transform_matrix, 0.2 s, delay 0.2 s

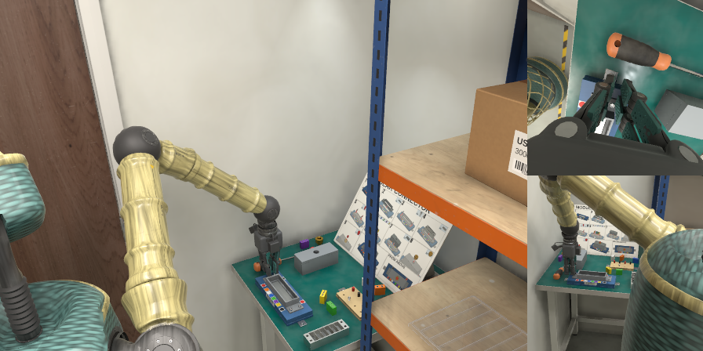R 691 -472 47, 2 0 -100, 34 -94 1, 13. Camera -611 -378 1009, 90 -6 -43, -10 -99 -6
matrix: 0.939 0.343 0.019 0.691 0.343 -0.939 -0.005 -0.472 0.017 0.011 -1.000 0.047; gripper: 0.013

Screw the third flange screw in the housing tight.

matrix: 0.941 0.339 0.013 0.688 0.339 -0.941 -0.001 -0.482 0.012 0.005 -1.000 0.047; gripper: 0.012
